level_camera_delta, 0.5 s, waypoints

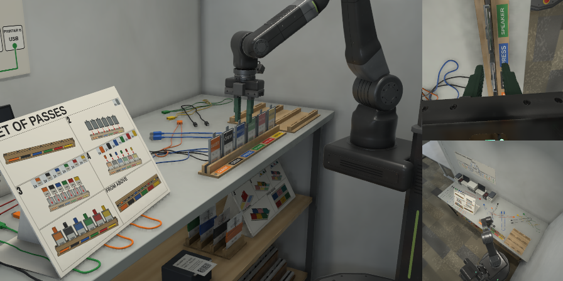R 97 400 1464, -2 100 -4, 86 0 -51, 28. Base. Camera 1413, 0 31 95, 100 0 0

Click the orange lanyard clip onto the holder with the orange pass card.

R494485502500488505540
